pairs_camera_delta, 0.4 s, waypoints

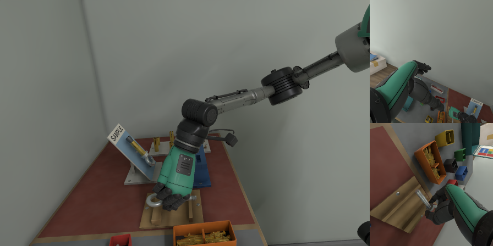R -44 181 534, -47 67 58, 3 67 -74, 9, tips 15 29 124, 16 62 125, 6 44 64, -10 41 57, -22 41 51. L 115 -217 79, -49 41 77, 79 -18 59, 96, tips 15 12 123, 21 -106 124, 4 -106 125, -13 -107 122, -28 -104 102. Base. Camera 398, -7 -94 -33

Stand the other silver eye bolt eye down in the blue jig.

R: position x=+9 y=-41 z=+3 rotation rx=-17.9 ry=+19.4 rz=+6.2 grip=-9 thumb thumb_x=+1 thumb_y=+17 thumb_z=-6 index index_x=+2 index_y=-16 index_z=-6 middle middle_x=+0 middle_y=+1 middle_z=-1 ring ring_x=-1 ring_y=+1 ring_z=-1 little little_x=+0 little_y=+1 little_z=-1 | L: position x=+1 y=+0 z=+0 | base forward=+0 left=+0 turn_left=+0.0
